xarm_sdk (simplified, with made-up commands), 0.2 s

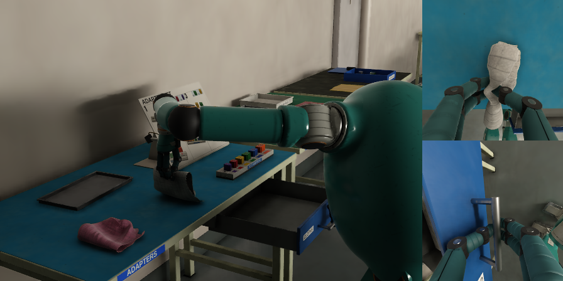R 299 -133 673, 43 19 -88, -81 -34 -48, 0, tips 0 -2 142, 12 9 146, -12 9 146. L 524 392 898, 4 -7 -100, 41 -91 8, 0, tips 0 6 142, 12 -8 145, -12 -9 145. Base. Camera -881 1237 1481, 78 -56 -28, -59 -81 -2
right.set_servo_cartesian([298.9, -133.3, 673.2, -151.6, 0.7, -67.2])
right.set_gripper_position(0)
right.move_thumb(0.0, -1.6, 142.1)
right.move_index(11.5, 8.7, 145.9)
right.move_middle(-11.5, 9.0, 146.0)
left.set_servo_cartesian([523.8, 391.8, 898.3, 175.2, -0.2, 24.3])
left.set_gripper_position(0)
left.move_thumb(0.0, 5.6, 141.7)
left.move_index(11.5, -8.4, 144.8)
left.move_middle(-11.5, -9.0, 144.8)
base.move(0.0, 0.0, 0.0)

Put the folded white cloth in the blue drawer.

right.set_servo_cartesian([296.5, -134.1, 679.1, -151.8, 0.7, -67.1])
right.move_thumb(0.0, 13.0, 132.5)
right.move_index(11.5, -7.5, 137.8)
right.move_middle(-11.5, -7.6, 137.8)
left.set_servo_cartesian([521.3, 385.9, 918.3, 172.3, -0.1, 23.8])
left.move_thumb(0.0, -9.3, 133.5)
left.move_index(11.5, 5.0, 138.6)
left.move_middle(-11.5, 4.6, 138.5)
base.move(0.2, 0.2, 0.0)
